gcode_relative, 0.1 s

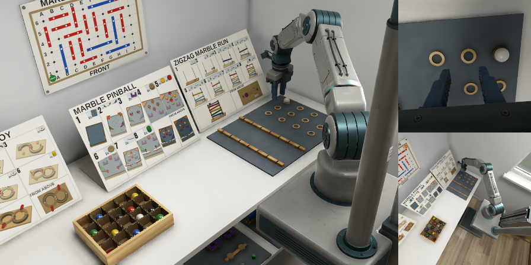R 600 -398 841, 5 -3 -100, 1 -100 4, 38. Base. Camera -375 842 1741, 63 -53 -57, -67 -74 -6

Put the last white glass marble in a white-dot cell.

G91 G1 X1.5 Y-17.7 Z-3.1
